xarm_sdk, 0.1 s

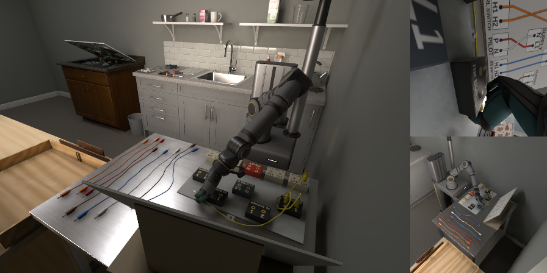R 567 -63 107, 10 -61 -79, 99 14 1, 0, tips 16 30 89, 15 49 91, 6 37 53. Base. Camera 1004 188 621, -78 -40 -49, -47 88 1
arm.set_servo_cartesian([567.2, -63.1, 106.8, 179.4, 38.0, 98.0])
arm.set_gripper_position(3)
arm.move_thumb(15.7, 30.4, 88.8)
arm.move_index(15.3, 49.1, 90.7)
arm.move_middle(5.6, 37.5, 53.3)
base.move(0.0, 0.0, 0.0)

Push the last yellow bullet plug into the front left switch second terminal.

arm.set_servo_cartesian([566.0, -62.8, 104.9, 179.9, 38.0, 98.4])
arm.set_gripper_position(0)
arm.move_thumb(16.8, 40.5, 83.5)
arm.move_index(17.6, 36.4, 83.9)
arm.move_middle(5.6, 37.9, 52.9)
base.move(0.0, 0.1, 0.0)
